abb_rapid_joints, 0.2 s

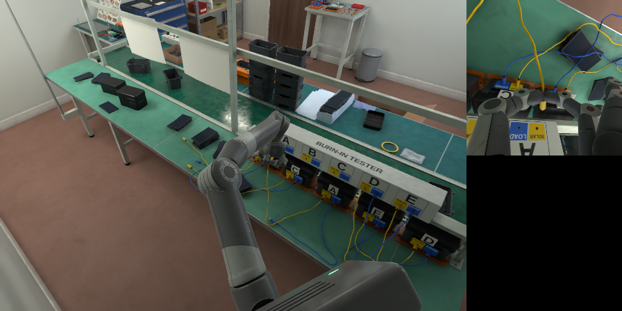R joints 23 61 -65 73 -93 -80 99, 477 -602 939, 17 -18 -97, 95 27 12, 0, tips 0 -14 158, 30 113 166, 0 8 161, -30 113 166. Torso joints 704. Base. Camera -42 220 1868, 49 -55 -68, -76 -65 -3
MoveAbsJ [22.9,60.7,-65.2,72.7,-93.4,-79.8,99.3], vmax, fine, tool0;
g_MoveTo 0.0;
Set_thumb [0.0,-13.7,158.1];
Set_index [30.3,112.8,166.0];
Set_middle [0.0,8.2,160.5];
Set_ring [-30.3,113.1,166.1];
Set_torso [703.5];
Set_base [0.0,0.0,0.0];

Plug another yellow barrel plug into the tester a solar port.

MoveAbsJ [27.5,64.2,-64.2,62.3,-93.9,-81.7,114.0], vmax, fine, tool0;
Set_thumb [0.0,-10.2,156.2];
Set_index [30.3,113.5,165.5];
Set_middle [0.0,3.0,157.3];
Set_ring [-30.3,113.7,165.8];
